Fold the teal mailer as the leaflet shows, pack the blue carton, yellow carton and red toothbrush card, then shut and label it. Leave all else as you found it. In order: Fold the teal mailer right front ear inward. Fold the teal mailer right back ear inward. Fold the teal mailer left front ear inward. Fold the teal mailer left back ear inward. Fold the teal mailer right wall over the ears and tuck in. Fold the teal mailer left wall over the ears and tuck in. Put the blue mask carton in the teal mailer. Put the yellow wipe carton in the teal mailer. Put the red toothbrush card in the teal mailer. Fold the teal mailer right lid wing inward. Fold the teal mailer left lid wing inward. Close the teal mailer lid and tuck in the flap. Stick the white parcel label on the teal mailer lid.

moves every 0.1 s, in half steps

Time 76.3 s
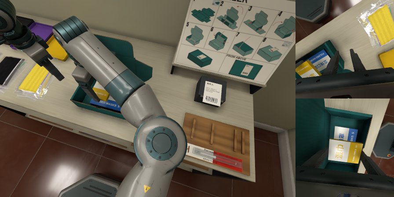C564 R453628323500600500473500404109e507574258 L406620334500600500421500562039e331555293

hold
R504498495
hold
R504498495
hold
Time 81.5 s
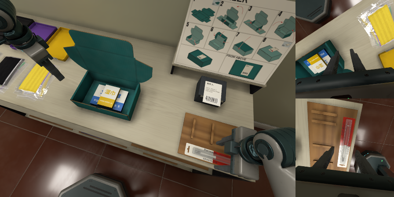C564 R568641256499600500471500404076e572588172 L407620333500600500421500562039e331555293

hold
R499504497500500500497
hold
R498498499500500500497
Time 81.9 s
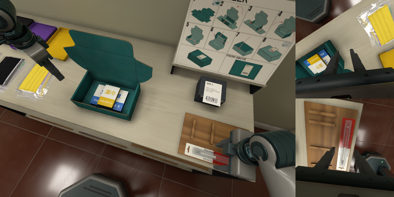C564 R569643256500600500471500404070e572589171 L407620333500600500421500562039e331555293

hold
R498496499500500500497
hold
R496496499500500500497
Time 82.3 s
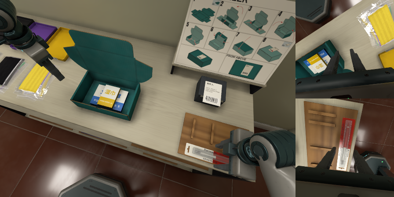C564 R569643256500600500471500404064e572589171 L407620334500600500421500562039e331555293

Re499490504
R496498499501500498497
hold
R499498497500500500497
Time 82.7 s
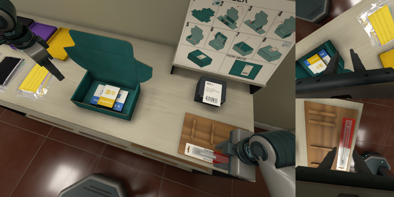C564 R569643256500600500471500404058e572588171 L407620333500600500421500562039e331556293

hold
R498496499500500500497
R496510499
R497530497
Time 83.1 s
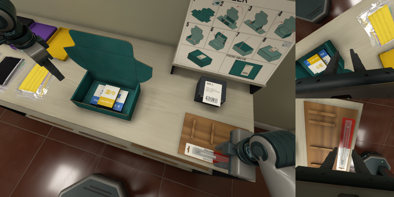C564 R569644256500600500471500404052e572588171 L407620333500600500421500562039e331556293

R497544497
R497546497
R497534497
R496520499500500500497
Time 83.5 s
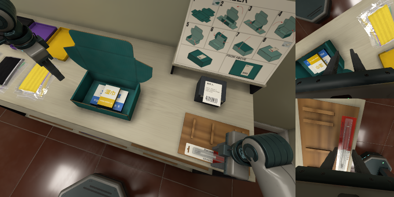C564 R569651255500600500471500404052e573590170 L407620333500600500421500562039e331556293

R496508499500500500497
hold
R498498499
R498496499500500500497
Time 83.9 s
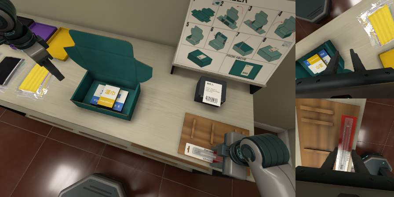C564 R569652255500600500471500404049e573591170 L407620333500600500421500562039e331556293

hold
R498496499500500500497
hold
R498498499501500498497
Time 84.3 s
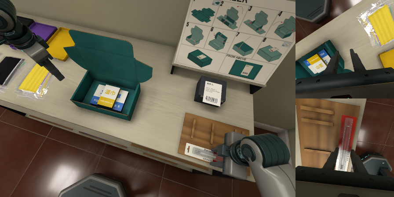C564 R569652255500600500471500404043e573591170 L407620333500600500421500562039e331556293

hold
R499498497500500500497
hold
R499496497500500500497
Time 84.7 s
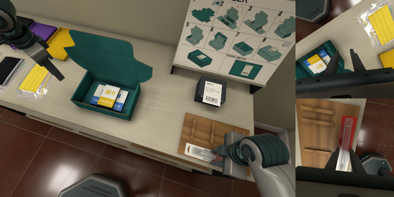C564 R569652255500600500471500404037e573591170 L407620333500600500421500562039e331556293

hold
R496496499500500500497
hold
R498498499500500500497
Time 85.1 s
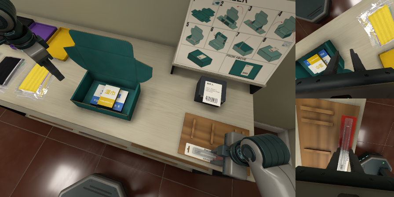C564 R569652255500600500471500404031e573591170 L407620333500600500421500562039e331556293

R498498499
R498498499500500500497
hold
R498496499500500500497
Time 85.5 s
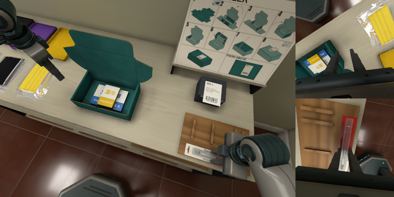C564 R569652255500600500471500404025e573591170 L407620333500600500421500562039e331556293

hold
R498498499501500498497
hold
hold
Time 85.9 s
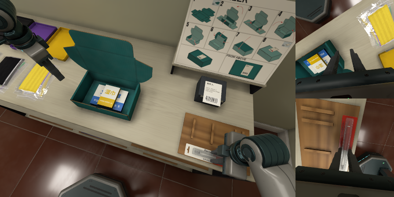C564 R569652255500600500471500404022e573591170 L407620333500600500421500562039e331556293

hold
R498498499500500500500
R498496499
R498472499
R496438499
R496408500
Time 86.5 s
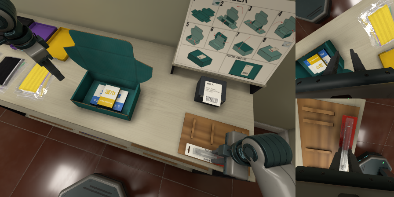C564 R569649255500600500471500404022e573590171 L407620334500600500421500562039e331556293

R493396502
R478404513
R461420530
R435442553
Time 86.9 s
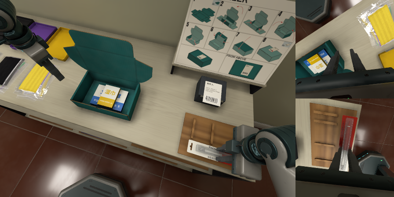C564 R567634257500600500470500404022e572586174 L407620333500600500421500562039e331556293

R413462574e481476591
R398478586500498500500e475476602
R390486594
R388488595
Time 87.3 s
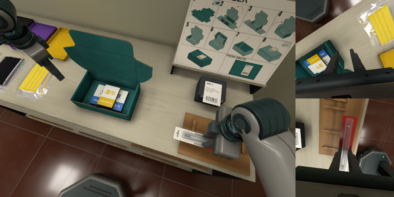C564 R555630268500600500471500404022e569582189 L407620334500600500421500562039e331556293

R388488595
R386490594
R386490594
R385490591500498500500
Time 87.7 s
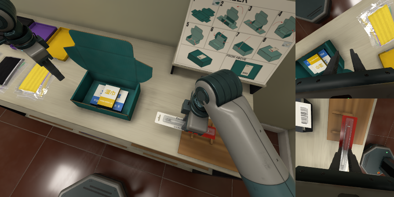C564 R537629283500600500471500404022e562580206 L407620334500600500421500562039e331556293

R382490588e433484610
R378492580
R374494575
R369496564
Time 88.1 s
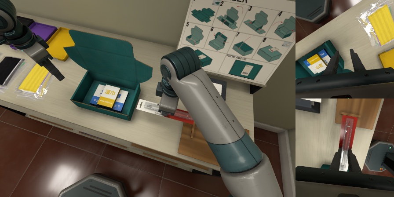C564 R517627298500600499472499404022e551578223 L406620334500600500421500562039e331556293

R365498558
R361498553e418492587
R360498550502498501500e416490582
R360498548
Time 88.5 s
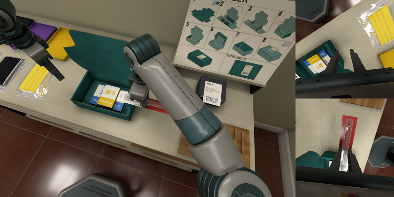C564 R495627308500600499472499404022e539577237 L406620334500600500421500562039e331555293

R360498548
R360500548
R358500548
R359500546e388492567
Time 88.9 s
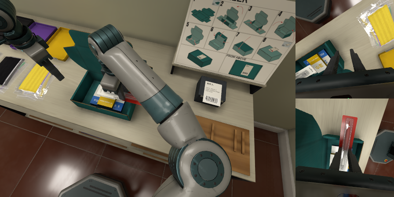C564 R473628315500600499473499404022e524576249 L406620334500600500421500562039e331555293

R361498546
R391498536
R432498522
hold
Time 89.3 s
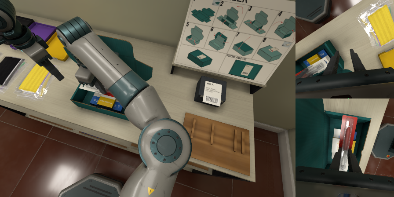C564 R455628322500600499473499404022e508574257 L406620334500600500421500562039e331555293

hold
hold
hold
R501526503
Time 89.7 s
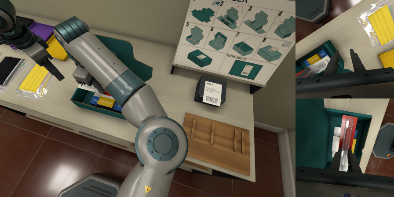C564 R454628322500600500473500404022e507574257 L406620334500600500421500562039e331555293

R502554505
R502578505
R503584503
R503570499
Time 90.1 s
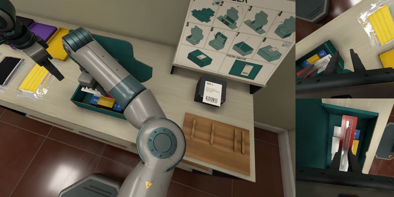C564 R454636323500600500473500404022e508580258 L406620334500600500421500562039e331555293

R501550496
R501526496
R501512498500500500523
hold
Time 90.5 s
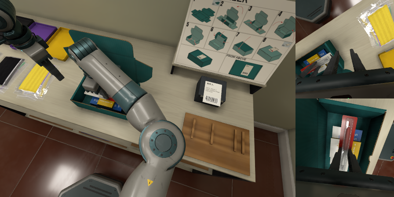C564 R454644323500600500473500404031e508584258 L406620334500600500421500562039e331555293

hold
hold
hold
hold
R500456496e494470500 L509478499500522500500
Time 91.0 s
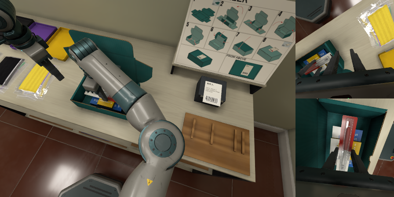C564 R454645323500600499473500404045e508585258 L406620334500600500421500562039e331555293

R502414494 L518456503500546500500
R514382492 L526438505500564500500
R528376489 L530430507500572500500
R551382489 L530430507500574500500
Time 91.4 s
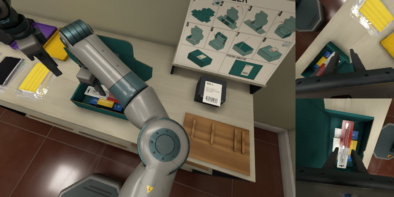C564 R456628323500600500473500404045e508576257 L410611335500600499446500584039e335554293

R573390487500500500497 L531430507500576500500e551482500
R588396486e535434468 L530430507500576500500e552480498
R595398484e536426462 L531430507500576500500e555478495
R597398485e531428462 L529432509500574500500
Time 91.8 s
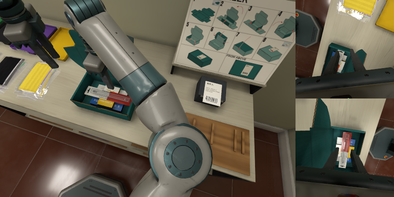C564 R470612321500600500473500404042e514566252 L415600336500600499485501599039e342550293

R595398484e523422462 L527434512500572500500
R597400485e518428464 L527442525500566500500
R594404488498500499500e505424463 L526454540500556500500
R583422501e491444479 L522474562502540501500
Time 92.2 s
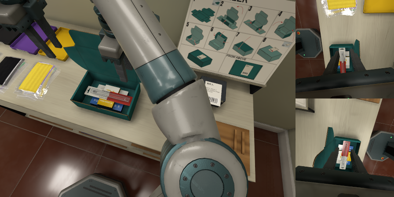C564 R485596319500600499473499404042e518554245 L419592341500600498519502598039e352548292

R571444516e478464496 L517494579
R559464531500500500497 L513506584502512501500
R549482546 L507508562
R542496560
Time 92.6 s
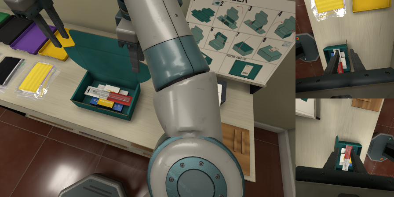C564 R494591325499600499473498404042e514549245 L421592353500600498527502596039e367550292

R536506565 L498500512
R522506549
R514506526
L499500497
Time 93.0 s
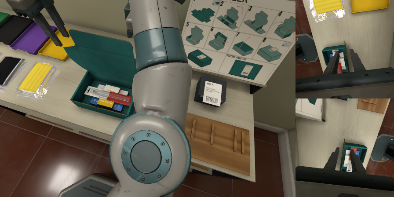C564 R498592333499600498473498404039e502551252 L421592354499600499527501596039e370550292

hold
hold
hold
hold
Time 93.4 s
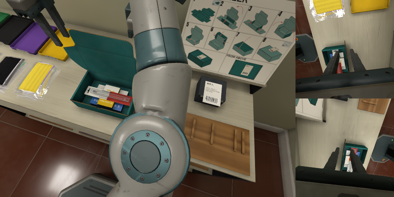C564 R499592333499600499473499404039e502551252 L421592354499600499527501596039e369550292

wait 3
R498498495
R496498494 L500498494
hold
R496500494
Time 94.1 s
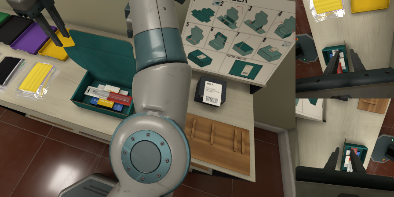C564 R498592333500600499473499404039e502551252 L421592354499600499527501596039e369550292

hold
L498498495
hold
hold
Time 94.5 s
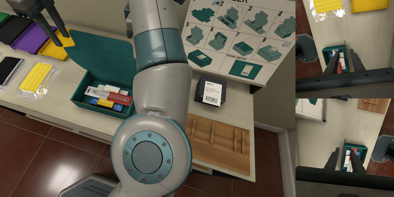C564 R498592333500600499473499404039e503551252 L421592354499600499527501596039e369550292

R500528496 L501528498498500499500
R500560494498500499500 L502560501498502499500
R502592494 L502594501
R502604494e546552498 L500604500
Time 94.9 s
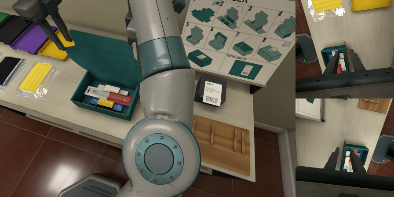C564 R498597333500600499473499404039e507555252 L421597354500600498527502596039e367554294

R500580496 L500580496
L498544493
hold
L498504495
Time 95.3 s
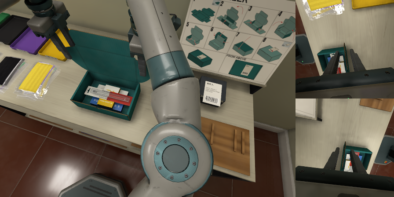C564 R498609333500600498473498404039e512559251 L422609354499600498528502596039e362559296

hold
R499500497499502502461 L499500497500500500461
hold
hold
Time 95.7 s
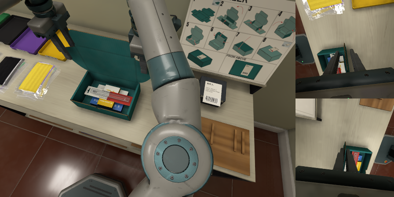C564 R498610333500600498473498404009e512559251 L422610354500600498528502596039e362560296

hold
L499498497
hold
hold
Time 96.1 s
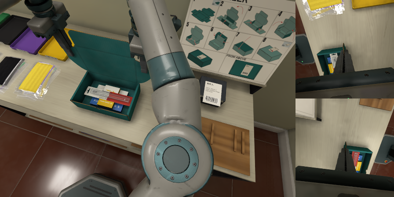C564 R498610332499600498472498404002e512559251 L422610354500600498527502596003e362559296

hold
hold
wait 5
R495498492502520501500 L498498489500478500500e501496498
R491498484503540499500 L498498482502458501500e490492498
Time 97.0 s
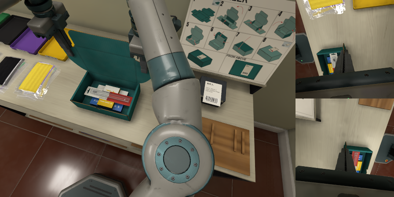C564 R498610332499600498468498405002e512559251 L421610354500600498522502597002e362559296

R487498478503558499500 L498498476502442501500e482492497
R485498477503566499500 L500500472503434499500e477494500
R482498478503568499500 L502500471503432499500e481494499
R481498478504570500500 L502500471503430499500e481494499
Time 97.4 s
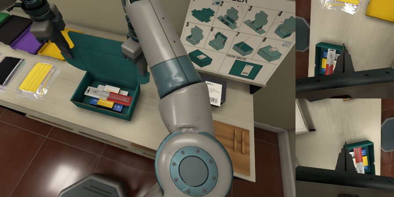C564 R497610329500600500438500422002e517558248 L421610350500600500488500599002e357557296

R479498477504570500500 L505500470503430497500e485492501
R478500479506570500500 L507500470503430497500e482492497
R475500480506568500500 L509502471506432496500e482492497
R475500480508568501500 L511502470507432494500e482490497
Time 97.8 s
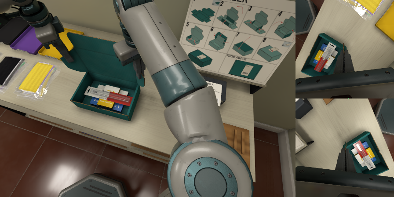C564 R494610326501600503413502450002e521556244 L422610346501600504453497588002e352555295

R473502481510568502500 L511504470507432492500e478490496
R473502481514568503500 L513504471510432491500
R471504481516566504500 L513506471511432489500
R471506481518566504500 L513506471513434488500
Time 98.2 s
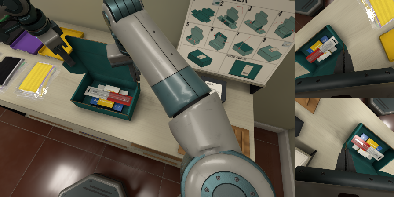C564 R490611323503599510401504485002e525554241 L424611342503599510424496565002e348552294

R471508481521566506500 L514508469514434484500
R470508482524564505500e525488473 L514510469517436483500
R472510483526560505500e522486474 L514512469518440481500
R475512482528552504500e523486472 L511514470522448481500
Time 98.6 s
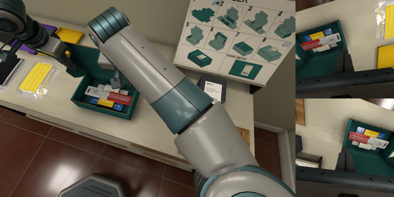C564 R486612320506597521402502520002e530552236 L426612337506597521406498535002e343550293

R477522475540540500500 L504522465534460478500e456482488
R481530465551528495500 L498532461545474476500e445484486
R484538458557514489500 L491540456555486478500
R487544455559504484500 L489546455558496481500
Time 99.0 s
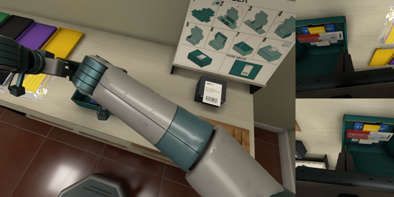C564 R483617316513587547406497533002e537550229 L426617332512588547402503521002e334547291

R489550460561500480500 L488552459562502483500
R492554465562498478500 L487556465564504483500
R492558469563498479500 L490558471564502483500
R493554474560500482500 L493556474560502482500e532572533
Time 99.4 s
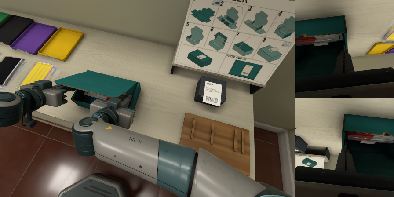C564 R482626311521564574405497530002e542557227 L424626327520564574403503524002e332552292

R494540483545502489500 L497542480544500484500
R495520490526502495500
L499508491
hold
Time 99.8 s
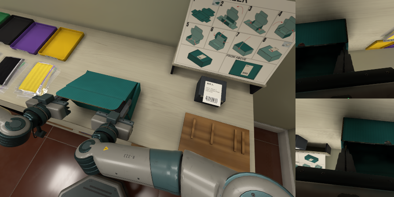C564 R481630309523552582405495530002e542565231 L424630325523551583403504524002e336559295

hold
hold
R500500500500500500514 L501500498500502500514
hold
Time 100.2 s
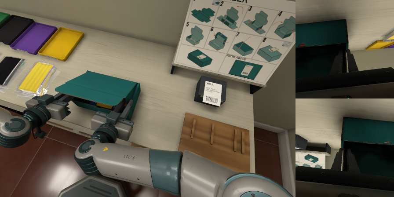C564 R481630309523551583405495530016e542565231 L424630325523552583403504525016e336559296

L500498500
hold
R498494493 L498492495
R489472466496500500500e496472492 L489470466496500500500
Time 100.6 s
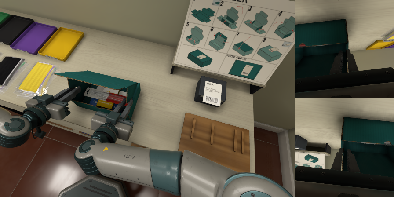C564 R481630309523552582405495530016e542565231 L424630325524552582403504525016e336559295

R485446437493500502511e498446478 L476444438491500501512
R498432420491498501500 L456432430485500499500
R519438422489494500514 L440436443481502493506
R533460451485480494500 L445454469468504484500
